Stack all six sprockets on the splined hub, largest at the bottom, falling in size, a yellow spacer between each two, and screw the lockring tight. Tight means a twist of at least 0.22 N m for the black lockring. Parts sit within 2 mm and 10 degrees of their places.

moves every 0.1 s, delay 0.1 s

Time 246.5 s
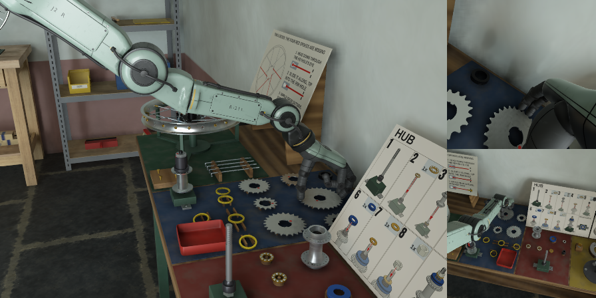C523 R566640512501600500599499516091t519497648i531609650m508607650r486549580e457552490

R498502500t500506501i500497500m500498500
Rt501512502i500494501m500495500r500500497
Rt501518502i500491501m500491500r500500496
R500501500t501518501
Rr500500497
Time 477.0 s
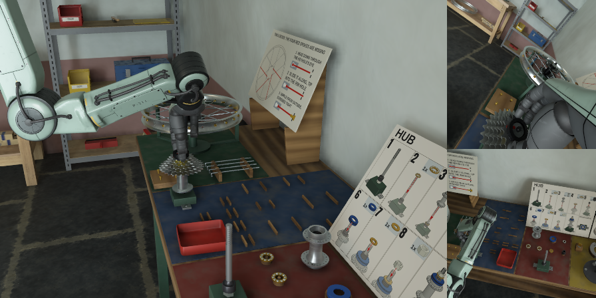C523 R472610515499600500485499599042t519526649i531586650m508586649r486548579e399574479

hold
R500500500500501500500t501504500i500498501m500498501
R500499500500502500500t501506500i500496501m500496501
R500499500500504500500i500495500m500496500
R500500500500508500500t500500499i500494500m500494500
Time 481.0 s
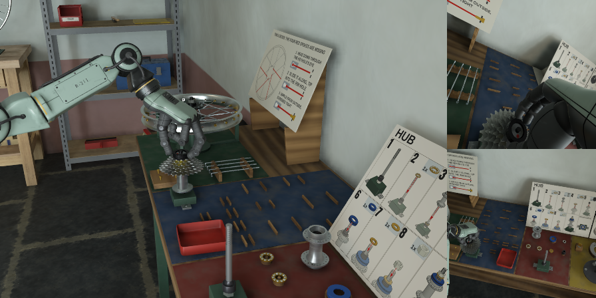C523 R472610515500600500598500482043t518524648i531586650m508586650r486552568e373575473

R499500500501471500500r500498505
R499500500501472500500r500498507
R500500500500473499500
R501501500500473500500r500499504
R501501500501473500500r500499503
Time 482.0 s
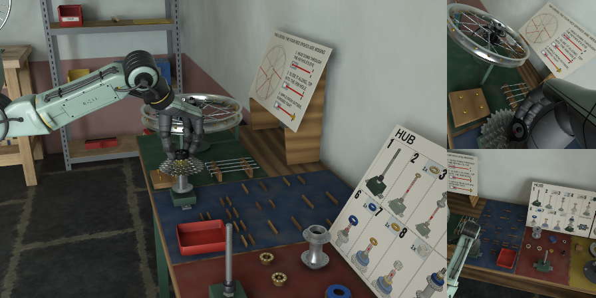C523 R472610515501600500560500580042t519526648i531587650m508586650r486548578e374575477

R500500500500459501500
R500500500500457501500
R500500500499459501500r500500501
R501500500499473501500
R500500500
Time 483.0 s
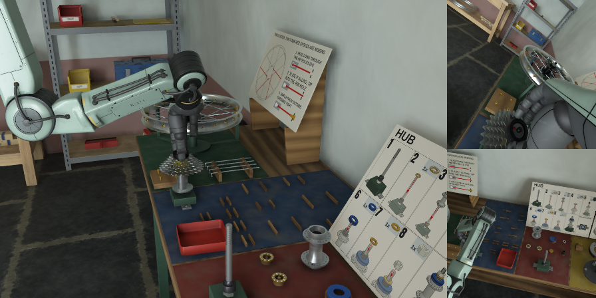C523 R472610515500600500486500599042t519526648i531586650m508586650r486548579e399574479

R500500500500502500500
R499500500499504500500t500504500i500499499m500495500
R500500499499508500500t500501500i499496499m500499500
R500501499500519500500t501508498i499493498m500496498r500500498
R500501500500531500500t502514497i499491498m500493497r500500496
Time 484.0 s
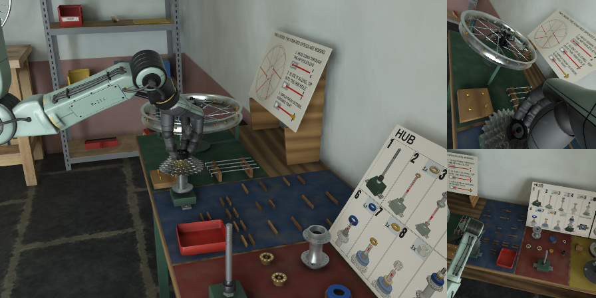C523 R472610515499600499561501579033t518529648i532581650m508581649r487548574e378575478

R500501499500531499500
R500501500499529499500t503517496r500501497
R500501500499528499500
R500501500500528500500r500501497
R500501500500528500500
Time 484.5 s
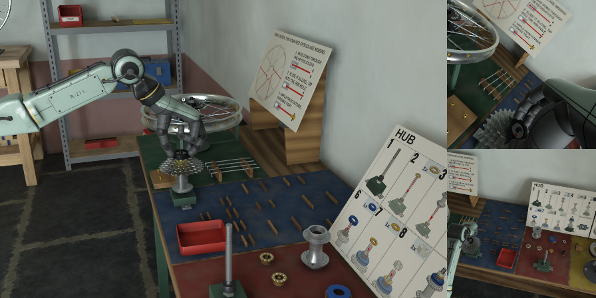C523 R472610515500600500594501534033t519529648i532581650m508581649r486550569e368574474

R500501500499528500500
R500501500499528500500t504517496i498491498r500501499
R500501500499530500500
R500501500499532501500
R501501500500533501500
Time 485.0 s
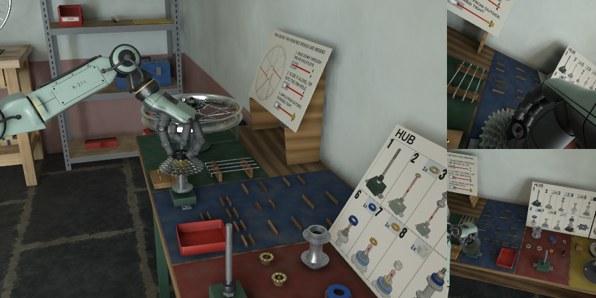C523 R472610515500600500598500479033t520529648i531581650m508581649r486551567e371575472

R501501500500536501500
R501501500499538501500
R501501500499539501500
R501501500500535501500
R501501500500521501500
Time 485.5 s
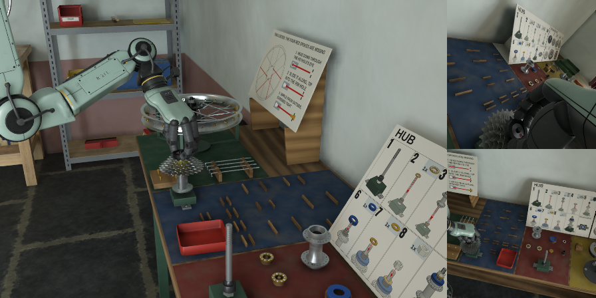C523 R472610515500600500562500421033t519529648i531581650m508581649r486551567e385575481

hold
hold
Rt504516496m500494498
R501501500500499501500t501508498i499496499m500497499
R501501500500498501500t499500500i500501500m500501500
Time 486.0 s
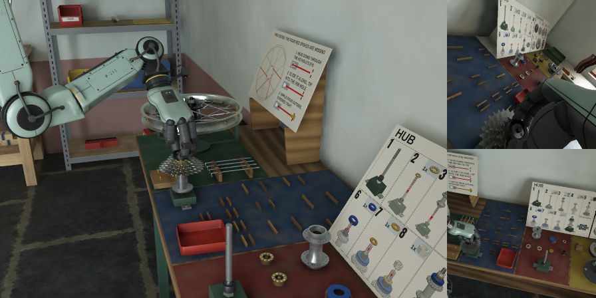C523 R472610515500600500552500415033t519529648i531581650m508581649r486551567e389575485

R500501500500495501500
R500501500500490501500t500499500i500501500m500501500
R500501500500476501500i500501500m500501500
R500501500500463500500t500499500i500502500m500502500
R499501500501460500500t500499500i500503500m500502500
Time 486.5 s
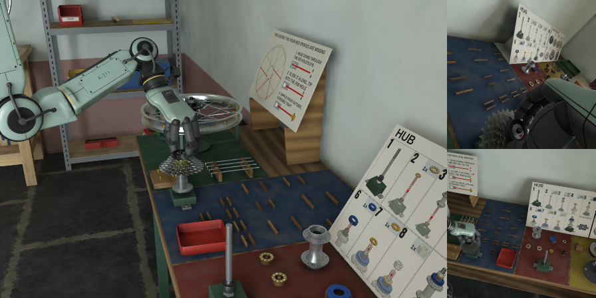C523 R473610515499600499573500432038t519526648i531582650m508583649r486551567e386575482

R499501499501461500500
R500500500501464499500
R500500501501467499500t500501500
R500501501501469500500
R500500500501471500500i500499500
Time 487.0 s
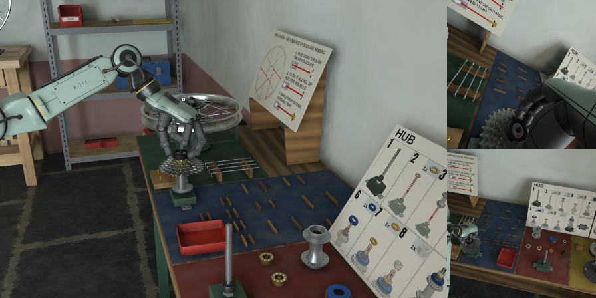C523 R472610515499600499600501493040t519526648i531585650m508584649r486551567e371575472

R500500499501472499500
R500500500501472499500
R500500500501472500500m500501500
R500500500500472500500
R500500500500472500500
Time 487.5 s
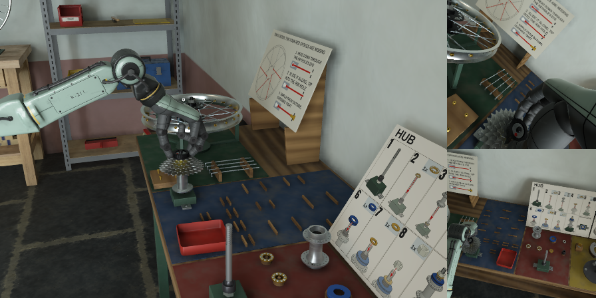C523 R472610515500600499589501546040t519526648i531585650m508584649r486551567e368574474

R500500500501471500500
R500500499501469501500r500500501
R501500499500467501500
R501500500500463501500i500501500
R501500500500460501500
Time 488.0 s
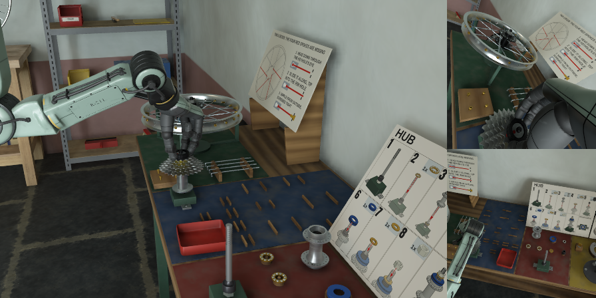C523 R472610515500600500548500588040t519526648i531585650m508585649r486551568e378575478

R501500500500458501500
R500500500500459501500i500501500r500499502
R500499500500474501500r500498503
R500499500499491501500m500501501r500499506
R499500500499498501500r500499507
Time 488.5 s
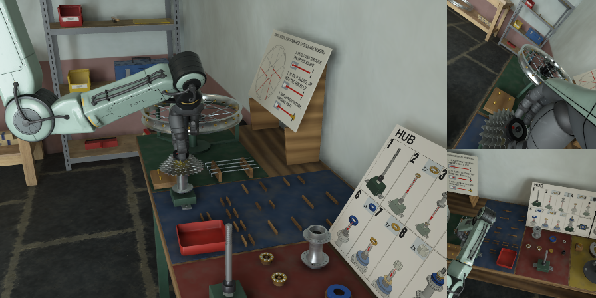C523 R473610515500600500487500599040t519526648i531586650m508585649r486550570e398574479

Rr500499507
Rt500501500i500499500m500499500r500499506
R500501500500501501500t500505500i500495500m500495500
R500501500500502500500
R500501499500504500500t500499500i500499500m500495500
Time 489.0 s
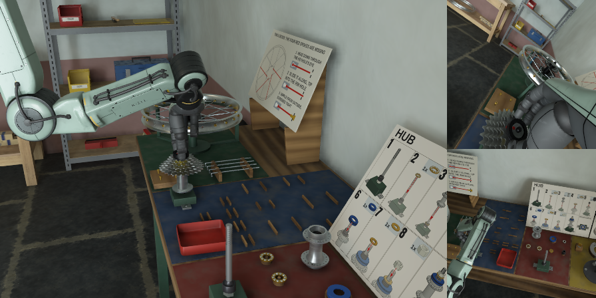C523 R473610515500600500487500599037t519528649i531584650m508583650r486549580e399574479

R500501499500508500500t500502500i499498500m500499500
R500501500499519500500t501510498i499495499m500496498r500500497
R500501500499532500500t502517496i499492498m500493497r500500496
R500501499500538500500t502518496i499491498m500492497
R499501500500539499500t502518496i499491498m500492498r500500497
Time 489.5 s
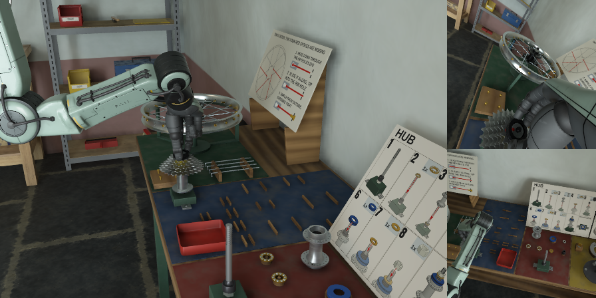C523 R473610515499600500523500597033t519529648i531582650m508581649r486549577e391575479

R499501500499538499500r500500497
R500501500499536500500t503517496r500500497
R500501500499534500500t504517496r500501497
R500501500499531499500r500501497
R500502500500529499500
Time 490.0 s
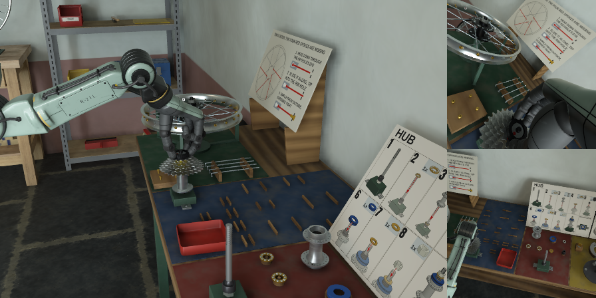C523 R473610515498600500579501561033t518529648i532582650m508581650r486549572e372575476

R500501500500529499500r500501497
R500501500499529500500
R500502501499528500500
R500502501499528500500r500501498
R500501500499529500500
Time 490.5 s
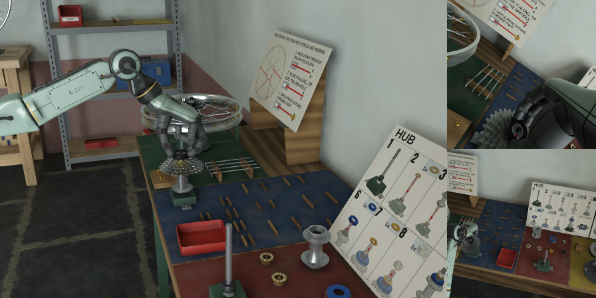C523 R472610515499600500599501512033t518529648i532581650m508581650r486551569e368574472

R501502500499530500500
R501502501500532500500
R500502500500534501500
R501502500499536501500t505518496i498492498
R501502501499538501500
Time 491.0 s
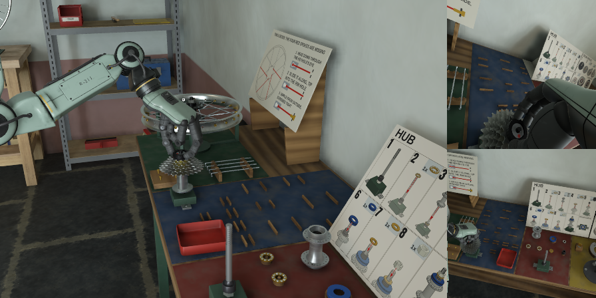C523 R472610515500600501589500454033t518529648i532581650m508580650r486551567e376575474

R501502501499540501500
R501501500499535502500
R501501500499520502500
R501501500500506501500
Rt507519496
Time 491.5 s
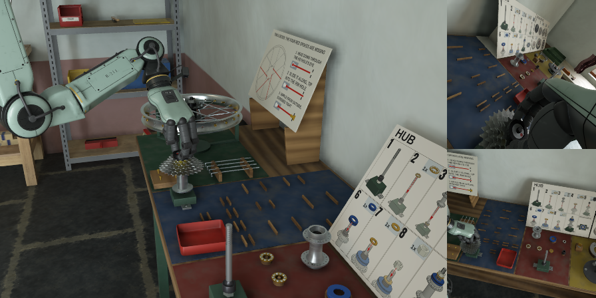C523 R472610515500600500552500415033t517529648i531581649m508581650r486551567e389575485

hold
Rt505512498i499495499m500495498
R501501500500499501500t501503500i500499500m500499500
R501502500500498500500t499500500i500501500m500501500
R501502500500495500500t499500500
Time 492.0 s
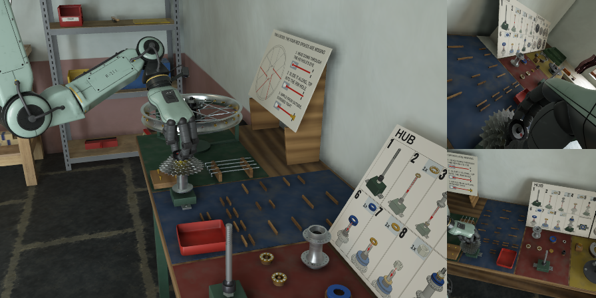C523 R472610515499600500553500415035t517527649i531581650m508581650r486551567e389575485

R500502501500487501500t500500499i500502500m500502500
R500502500500473501500t500500499
R500502500501462500500t500498499i500503500m500503500
R499502500501460500500t500498500i500504500m500503500
R499501499501461500500
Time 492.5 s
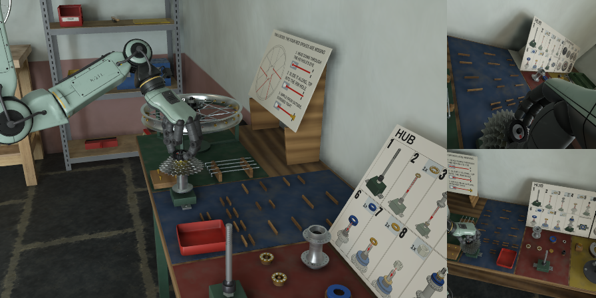C523 R473610515499600500584501446039t517525648i531584649m508582649r486551567e381575478

R500501500501464500500t500501500i500501500m500503501
R500501501501468499500t500501500i500499500m500503501
R500501500501470499500
R499501500501471499500m501503501
R499501500501471500500
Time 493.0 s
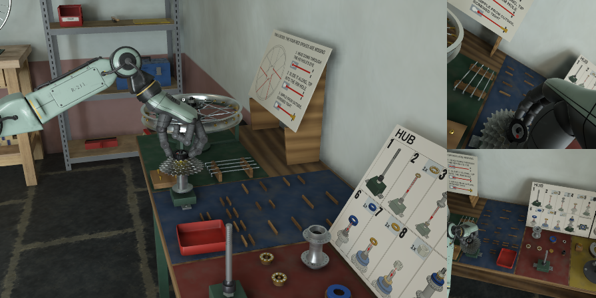C523 R473610515499600499600501506041t517525648i531585649m508584649r486551567e369574472

R500501500500471500500
R501501500500472500500
R500501500501472500500m500502502
R500501500501472500500
R500501500501470501500
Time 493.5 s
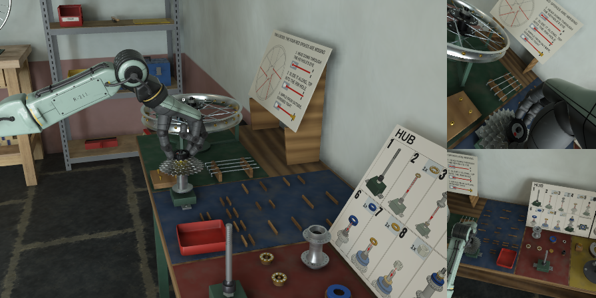C523 R473610515500600499582500557041t517525648i531585649m508585650r486551567e369575475

R499501500500468501500
R500501500500466501500
R500501500500461501500
R500501500500458502500
R500501500500457502500
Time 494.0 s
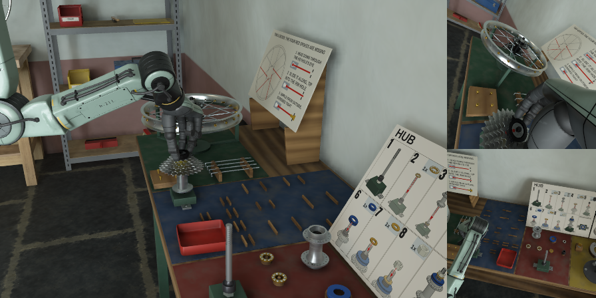C523 R472610515501600500530500595041t517525648i531585649m508585650r486551567e383575478

R500500500500461501500
R500500500500478501500m500502500
hold
Rm500501500
R499500500
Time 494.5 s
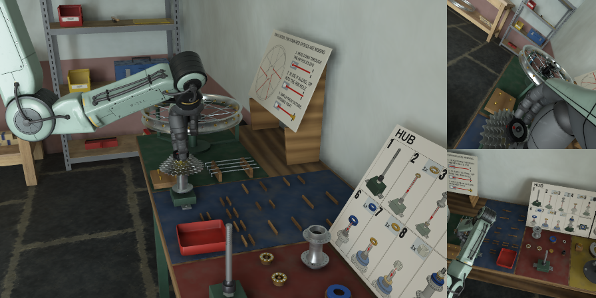C523 R472610515500600500487500599042t517525648i531585649m508586650r486551567e398574479

Rt503502501i500499501m500497500r500497512
R500501500t503505501i500497501m500494500
R500502500500502501500i500496500r500498510
R500502500500505500500t501505500i500494500m500499500
R500502499499508500500t501505499i499497499m500497499
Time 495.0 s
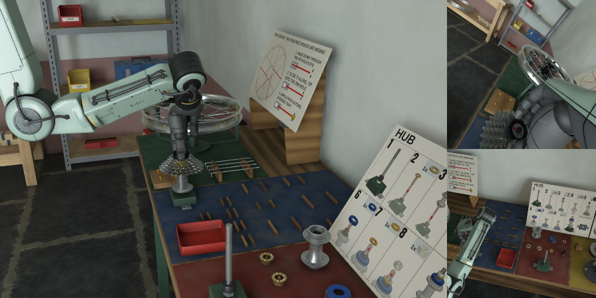C523 R472610515499600501489499599036t519528649i531583650m508583650r486548579e398574479

R500502499499512500500t501512497i499495499m500495498r500501497
R500502500499518500500t502518496i498492498m499491497r500500496
R501502499499526500500t503518495m499491497
R501502500500532500500t504518496i498491498m499490497r500500497
R501502500499534499500m500490497r500500497
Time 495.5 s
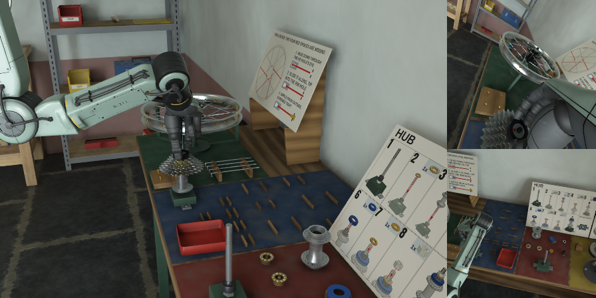C523 R472610515499600500523500597033t517530648i531581650m508582650r487548576e390575479

R501502499499534499500t505518496r500500497
R501502499499534499500t506518496r500501497
R501502499499534499500r500501497
R501502499499532499500
R501502499499531500500t507519496r500501497
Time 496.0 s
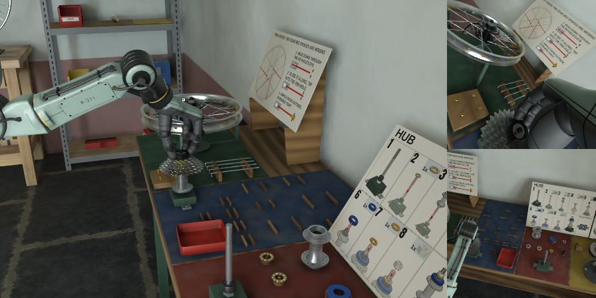C523 R472610515500600500575500566033t516529648i531581650m508582650r486549571e373575477

R500502499499530500500
R499502500499529499500
R499502500499529499500t508519496i498491498m500493498r500502498
R500502499499529500500
R501502498500529500500t509519496m499490497r500501499
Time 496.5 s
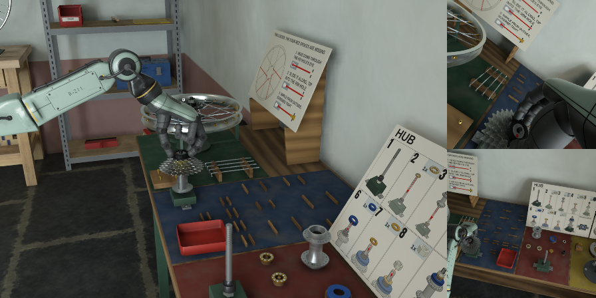C523 R472610515500600500598500518033t516530648i531581650m508582650r486551568e367574472

R500502499500531500500
R500502501499532500500
R500502501498533500500
R500502500499534501500
R500502499499535501500
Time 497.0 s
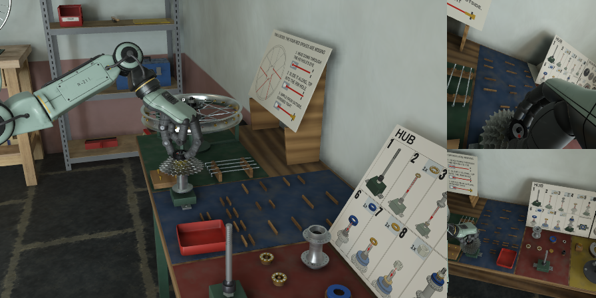C523 R472610516500600500592500461033t518529649i532581650m507581650r486552567e374575473

R500502498499535501500
R500502499499534501500
R501502501499532500500
R502502501499521501500t511519495m500494498
hold
